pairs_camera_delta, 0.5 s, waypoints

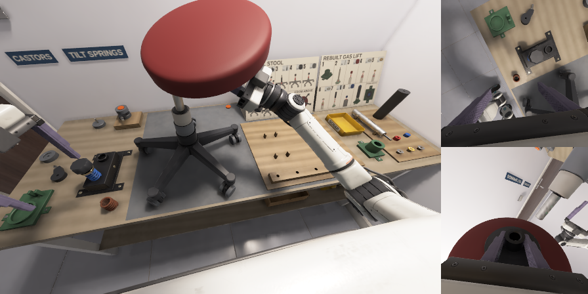R -31 -227 391, -89 -44 -12, -39 86 -32, 50. L -411 74 358, 0 64 77, 11 -76 64, 128. Base. Head -12 50. Camera 560, 0 -64 -77

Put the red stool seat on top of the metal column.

R: position x=-102 y=+22 z=-8 rotation rx=-16.5 ry=-9.8 rz=+0.2 grip=-10 | L: position x=+0 y=+0 z=-1 rotation rx=+0.1 ry=+0.0 rz=+0.0 | base forward=+0 left=+0 turn_left=+0.0 | head pan=+0.2 tilt=-0.1
